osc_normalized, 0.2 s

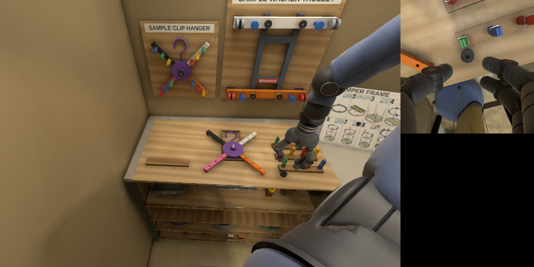R 363 -647 935, 1 0 -100, -84 -55 -1, 40, tips 0 -32 176, 15 30 178, -15 31 178. Base. Head -32 41. Camera 137 -66 1545, 63 -39 -67, -53 -85 -1

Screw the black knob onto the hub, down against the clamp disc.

[0.006, 0.002, -0.153, 0.000, 0.000, 0.000, 0.47, 0.000, 0.000, 0.000, 0.000, 0.000, 0.000, 0.000, 0.000, 0.000, 0.000, 0.000, 0.000, 0.000, 0.000]
